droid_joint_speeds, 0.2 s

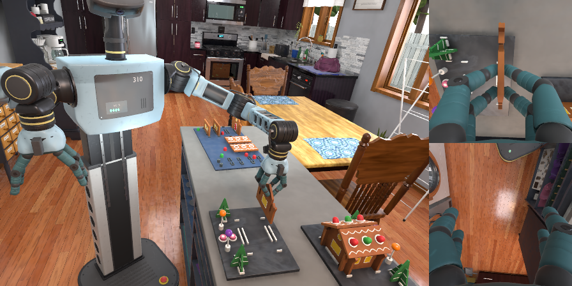R joints -14 101 29 135 -72 93 160, 332 -290 290, 0 0 -100, 36 93 0, 112, tips 19 -66 131, 19 66 131, -19 66 131, -19 -66 131. L joints 59 44 -55 80 -112 99 88, 532 293 135, -5 0 -100, 50 87 -2, 2, tips 19 10 130, 19 -9 131, -19 -9 131, -19 9 130. Torso joints 780. Base. Camera 935 -371 653, -65 63 -43, 67 74 8

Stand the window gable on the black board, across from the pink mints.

[0.00, 0.00, 0.00, 0.01, 0.00, 0.00, 0.00, 0.00, 0.000, 0.000, 0.000, 0.000, 0.000, 0.000, 0.000, 0.000, 0.000, 0.000, 0.000, 0.000, 0.39, -0.78, -0.16, -1.15, -0.20, -0.13, -0.29, 1.00, 0.000, 0.000, 0.000, 0.000, 0.000, 0.000, 0.000, 0.000, 0.000, 0.000, 0.000, 0.000, 0.000, 0.000, 0.000, 0.00]
